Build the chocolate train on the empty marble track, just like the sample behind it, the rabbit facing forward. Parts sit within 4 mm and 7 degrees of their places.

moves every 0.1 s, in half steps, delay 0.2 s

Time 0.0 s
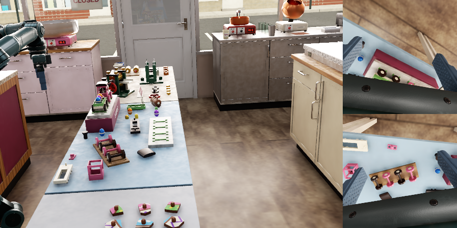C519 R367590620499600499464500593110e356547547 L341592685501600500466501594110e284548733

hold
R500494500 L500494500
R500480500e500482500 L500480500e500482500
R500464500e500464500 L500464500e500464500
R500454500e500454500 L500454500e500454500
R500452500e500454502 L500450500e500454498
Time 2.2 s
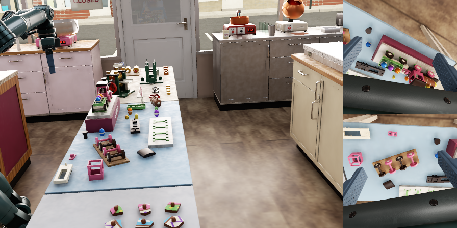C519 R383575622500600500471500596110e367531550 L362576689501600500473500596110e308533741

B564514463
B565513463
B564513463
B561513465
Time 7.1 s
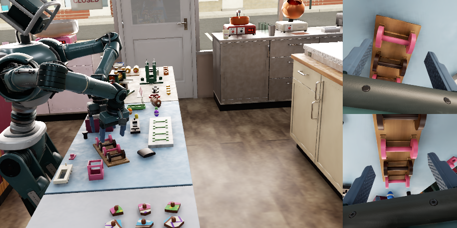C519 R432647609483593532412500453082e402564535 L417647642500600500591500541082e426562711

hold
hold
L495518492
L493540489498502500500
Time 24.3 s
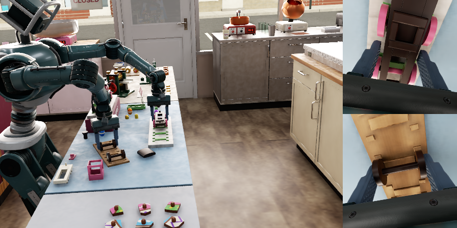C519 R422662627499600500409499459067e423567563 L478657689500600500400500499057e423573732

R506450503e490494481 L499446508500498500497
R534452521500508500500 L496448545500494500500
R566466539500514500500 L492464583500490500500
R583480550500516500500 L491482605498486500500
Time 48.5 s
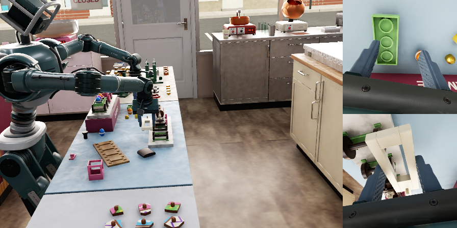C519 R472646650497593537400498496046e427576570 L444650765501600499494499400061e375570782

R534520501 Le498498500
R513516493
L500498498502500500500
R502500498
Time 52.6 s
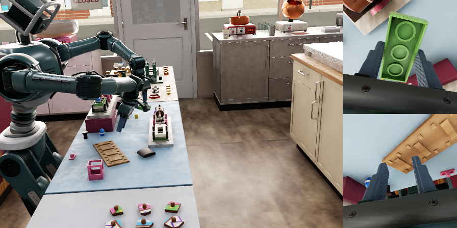C519 R431647635462593501497500400033e425578566 L456641694499600499422499437046e413565752

R410506467498426502500 L538500396500534500500e545506405
R414506468500426500500 L540502399500534498500e538508402
R417506470500426500500 L542504399498534498500e532514398
R419508472498426502500 L544508401498536500500
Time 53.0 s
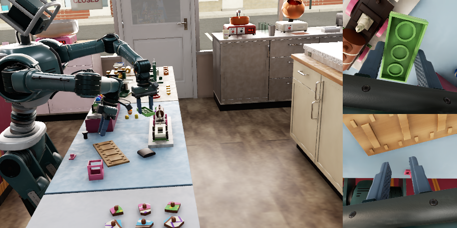C519 R409648627469593479557501418029e425576566 L466641669499600500407499462046e423567731

R423508474498426502500 L547510407500538500500
R429508475500428502500 L548514421500538498500
R437508478500428500500 L548516439500536498500
R452508483500432500500 L537522466500524498500
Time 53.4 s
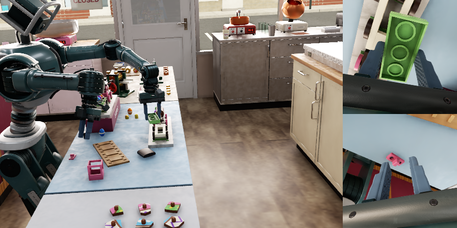C519 R395649622482592467589501454029e427577571 L474644651499600500401499486046e427573707

R469508489500440500500 L521528490500514498500
R483504496500464502500 L510520503
R494502499
hold
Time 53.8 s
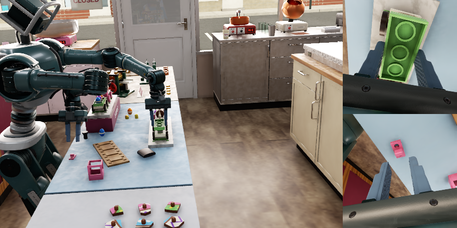C519 R387651619497593462600501496029e429578580 L479648647500600500400500499046e426578697

R500500500500500500500
L500500502
hold
hold
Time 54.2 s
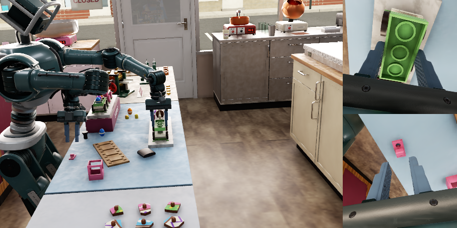C519 R387651619497593462600501496029e429578580 L479648647500600500400500499046e426578698

L500500502
hold
hold
hold
R499518492 L500502500
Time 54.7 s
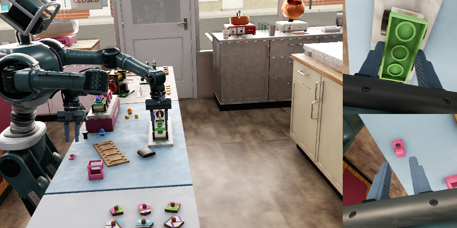C519 R387651619497593462600501496029e429578580 L479648647500600500400500499046e426578698

R498536482 L500506498498500500500
R498546478 L500510498
R498546480500502498496 L500512500
R498536484 L500514500
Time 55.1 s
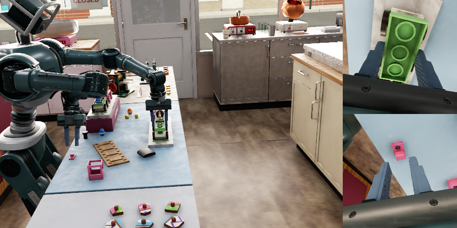C519 R387657616497593462600501496029e428582577 L479650647500600499400500499046e426579698

R499526488500500500496 L500512500
L500506500
R500504498500500500496
L500500500
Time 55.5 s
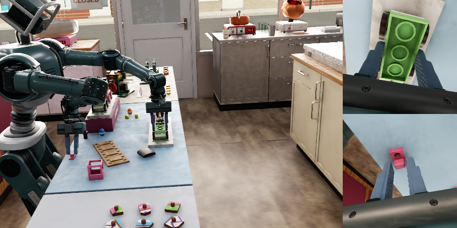C519 R387663614497592462600501495021e427585576 L479652647500600499400500499046e426581698

R500500500500500500496
hold
R500500502500500500496
hold
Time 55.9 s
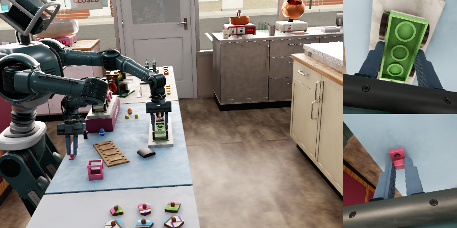C519 R387663614497592462600501495015e427585576 L479652647500600499400500499046e426581698

hold
hold
L500500498
hold
hold
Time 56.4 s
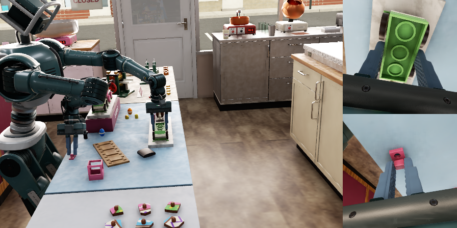C519 R387663614497592462600501495015e427586576 L479652647500600499400500499046e426581697

hold
L500500500500500500511
hold
hold
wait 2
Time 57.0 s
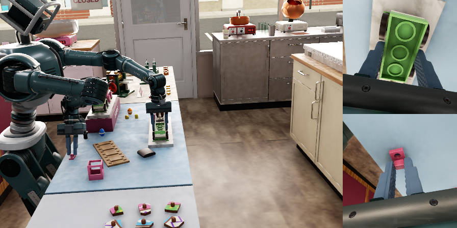C519 R387663614497592462600501495015e427586576 L479652647500600499400500499053e426581697

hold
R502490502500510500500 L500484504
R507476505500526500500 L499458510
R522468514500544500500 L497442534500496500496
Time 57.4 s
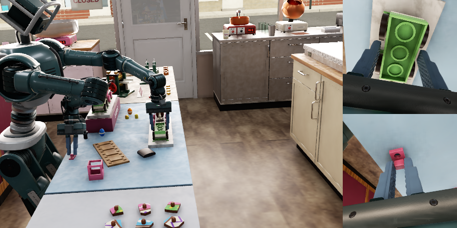C519 R387662614495592462599501490015e427585575 L479650647500600499400500499057e426580698

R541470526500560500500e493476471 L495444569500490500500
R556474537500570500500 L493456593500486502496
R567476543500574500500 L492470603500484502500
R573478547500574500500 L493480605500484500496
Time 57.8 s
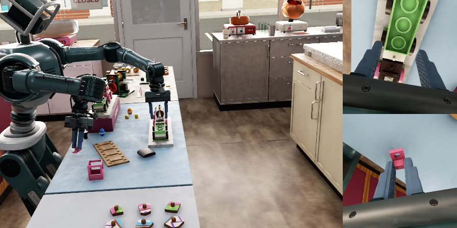C519 R397655621479592468584501446016e426581569 L478639663500600499400500491049e427571713

R579480548500574498500 L491484609500486500500
R584480552500572498500 L491488609500486502496
R586480554500572500500 L491494609500484502500
R588480555500572500500 L491496607500484500496
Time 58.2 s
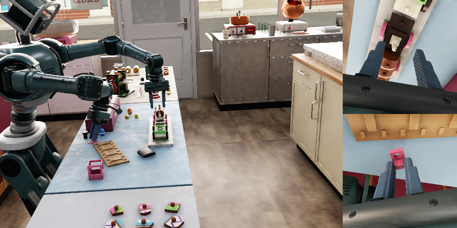C519 R412651630467592481549500413015e426580568 L477636683500600499402500481041e422568734

R590482555500574500500 L491498609502484500500e465492570
R590484555500574498500 L491502609502486502496e466492560
R592484557500574498500 L493506607500486502500
R592484557500574498500 L493508607500484500496
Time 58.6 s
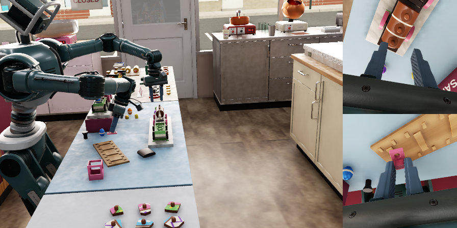C519 R434647644461592504489499401015e427580572 L475636710500600499405500469033e415566750

R592486555500574498500 L491510607500484500500
R592488553502574500500 L491514607500486500500
R592488553502572500500 L493520607502486500500
R590490551500572498500 L493528605502486500500
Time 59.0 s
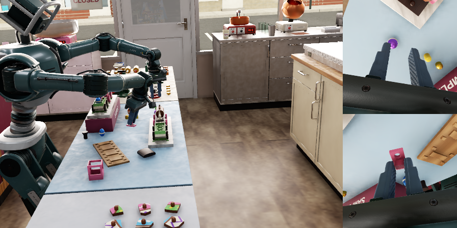C519 R454644656469592524438499422015e429580580 L473638733500600499409500458029e406568762

R587492547500574498500 L492538601500486500500
R581498544500574498500 L492546583500488500500
R572502539500574498500 L496550555500492500500
R555508527500564498500 L497540530502496500500
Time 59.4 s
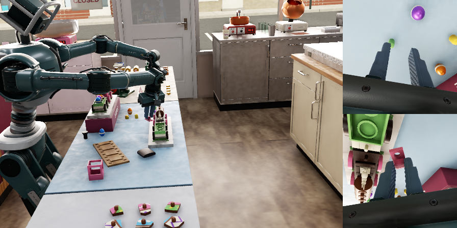C519 R472643666486592536406499466015e430580590 L472647753500600499414500450029e400573767

R531518513500546498500 L499520512
R513520507500526500500
R504510502500510500500 L500500498500500500500
hold
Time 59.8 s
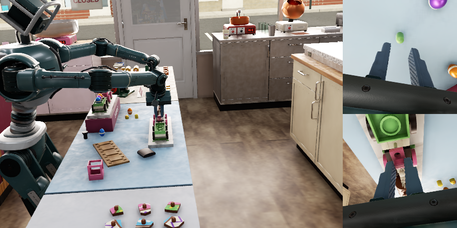C519 R478646669497592538400499494015e430580593 L471651756500600500414500449029e400575768

hold
hold
R498504502 L502518500
R498506502 L502540500e511510491
R500514502 L502552500
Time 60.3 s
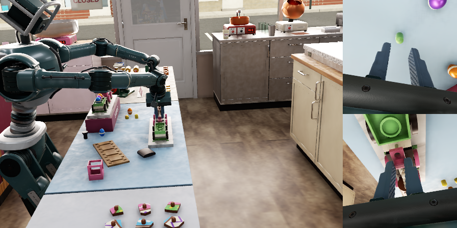C519 R478646669497592538400499495015e430580593 L471652755500600500414500449029e400576767

R500518500 L502550500500498500496
R500518500 L500540500
R500514500 L500528500500500500496
R500510500 L500514500
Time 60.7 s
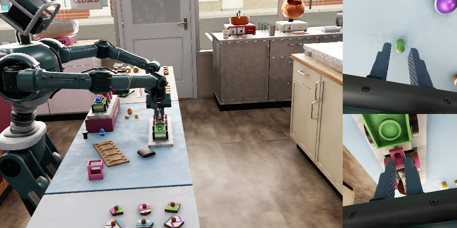C519 R478649669497592538400499495015e430582594 L472662755500600500415500448025e403580765

L500504500500500500496
hold
L500498500500500500496
hold
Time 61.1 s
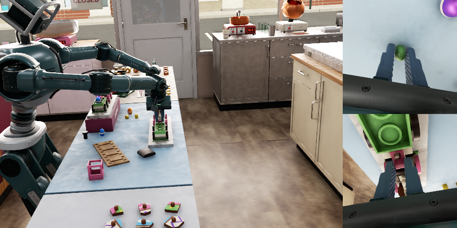C519 R478650669497592538400499495015e430583594 L472664755500600500415500448017e403580765

L500500500500500500496
R500502500500500500510
hold
hold
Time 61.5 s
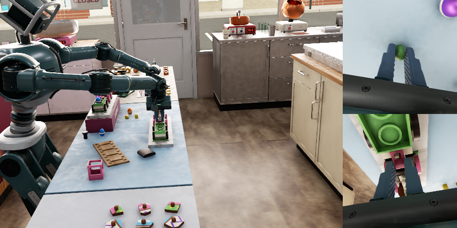C519 R478650669498592538400499495018e430583594 L472664755500600500414500448015e403580765

hold
R500496500498498500500 L500496498
R494480501498494500500 L501474492500502500500
R484464500496490500515e501468494 L504448479500506498500
